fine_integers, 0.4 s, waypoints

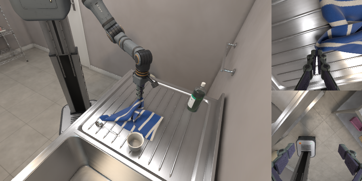R 642 -216 246, 0 0 -100, 0 -100 0, 106. L 517 433 53, 0 -1 -100, 51 -86 1, 2. Camera 1059 226 601, -71 24 -67, 28 96 5
64156,-21562,24565,31404,7,-30,10594,51722,43307,5257,30250,8236,-64,225

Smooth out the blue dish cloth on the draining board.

64128,-21550,24582,31412,7,-12,10597,50374,43428,4712,30670,6997,30,0
